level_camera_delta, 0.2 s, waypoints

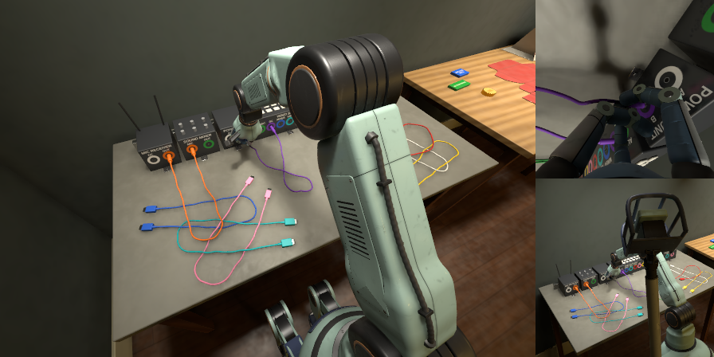R -80 547 593, -14 94 32, -35 -35 87, 14, tips 0 29 101, 8 -3 128, -8 -3 128. Base. Camera 589, 0 79 61, 100 0 0

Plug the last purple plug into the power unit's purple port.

R497500507504500502501t500500500i483502489m517502489 B500500500
